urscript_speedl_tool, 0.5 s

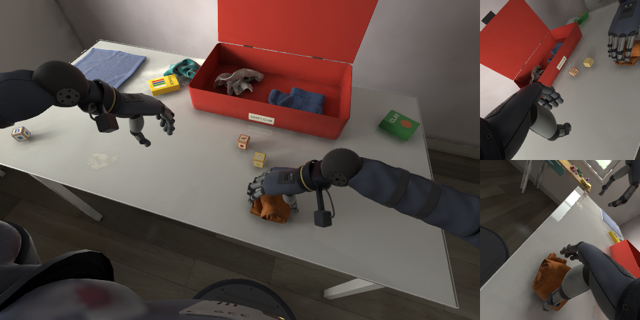R 87 559 251, 0 100 -1, -96 0 28, 96, tips 15 -12 123, 21 105 124, 4 106 125, -13 107 122, -28 104 102. L -205 432 375, 0 100 0, -74 0 -67, 44, tips 15 -17 124, 21 -77 125, 4 -76 125, -13 -77 121, -28 -79 109. Base. Head 15 55. Camera 600, 0 82 57, 100 0 0

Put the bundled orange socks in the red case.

speedl(in_tool([0.000, 0.002, 0.035, 0.00, 0.00, 0.00]), a=5) # right
rq_move(1) # right
set_thumb([0.000, 0.000, 0.000]) # right
set_index([0.000, 0.000, 0.000]) # right
set_middle([0.000, 0.000, 0.000]) # right
set_ring([0.000, 0.000, 0.000]) # right
set_little([0.000, 0.000, 0.000]) # right
speedl(in_tool([0.000, 0.000, 0.000, 0.00, 0.00, 0.00]), a=5) # left
rq_move(138) # left
set_thumb([0.000, 0.000, 0.000]) # left
set_index([0.000, 0.000, 0.000]) # left
set_middle([0.000, 0.000, 0.000]) # left
set_ring([0.000, 0.000, 0.000]) # left
set_little([0.000, 0.000, 0.000]) # left
set_base([0.000, 0.000, 0.000])
set_head([0.00, 0.00])
